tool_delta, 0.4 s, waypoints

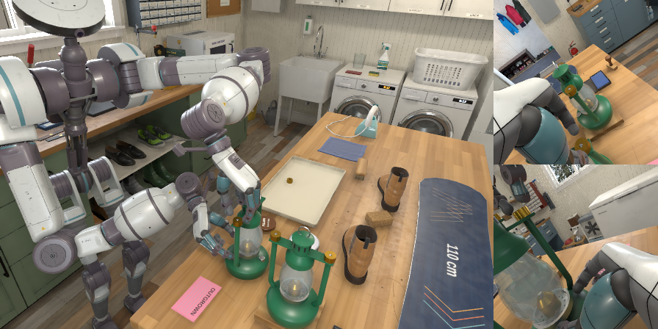R -14 718 734, 82 49 -30, -34 0 -94, 32, tips 28 22 153, 26 94 155, 9 54 91. L 0 532 665, 0 100 0, -88 0 48, 15, tips 21 -33 154, 23 -83 155, 9 -54 93. Base. Camera 772, 2 50 86, 100 -4 0

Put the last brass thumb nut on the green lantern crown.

R488500508501497501501t493500500i496500500m500500500 L474500424500500501508t501505500i499495500m500500500
